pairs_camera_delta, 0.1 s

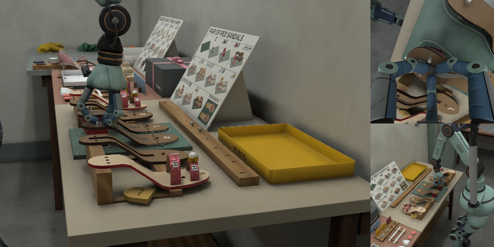R -203 2 1148, -15 96 22, 94 8 32, 15, tips 0 -16 133, 14 7 131, -14 7 131. Base. Camera 377, 1 -96 -27

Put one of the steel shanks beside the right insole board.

position x=-1 y=+4 z=+1 rotation rx=-0.1 ry=-0.1 rz=+0.4 grip=-4 thumb thumb_x=+0 thumb_y=+3 thumb_z=+0 index index_x=-1 index_y=+0 index_z=+1 middle middle_x=+2 middle_y=+1 middle_z=+1
